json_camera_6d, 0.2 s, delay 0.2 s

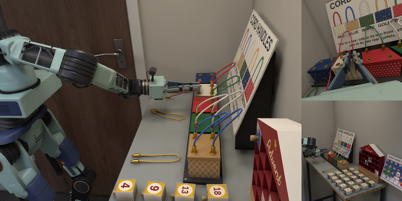R 177 -56 1094, 100 -1 -5, -4 47 -88, 10. Base. Camera 584, -11 -89 -45
{"arm": {"position": [0.177, -0.056, 1.094], "rotation": [-0.032, -0.883, -0.468, -0.036, 0.469, -0.882], "gripper": 0.010}, "base": [0.000, 0.000, 0.000]}

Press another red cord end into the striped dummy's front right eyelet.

{"arm": {"position": [0.178, -0.042, 1.102], "rotation": [-0.033, -0.883, -0.469, -0.036, 0.470, -0.882], "gripper": 0.000}, "base": [0.000, 0.000, 0.000]}
